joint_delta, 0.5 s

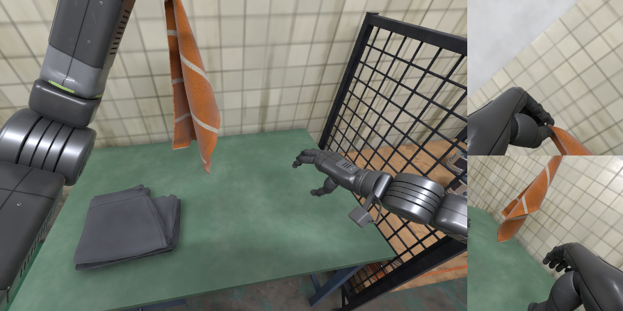R joints -25 78 11 136 36 -26 40, 401 -260 1070, 45 24 -86, 79 36 50, 70, tips 15 5 124, 21 89 125, 4 89 125, -13 90 122, -27 89 109. L joints 90 2 -36 78 7 -86 35, 634 37 1454, 68 0 -74, -74 0 -68, 0, tips 13 -39 124, 22 -51 126, 3 -48 126, -12 -47 122, -27 -48 109. Torso joints 390. Base. Head -9 43. Camera 74 -14 1487, 72 -11 -68, -15 -99 0

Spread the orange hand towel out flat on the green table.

R315514642458556665414499t500500500i500501500m500500500r500500500l499502499 L525504437562547408570500t508461478i496525488m503512493l500500500 B500500500 E501500
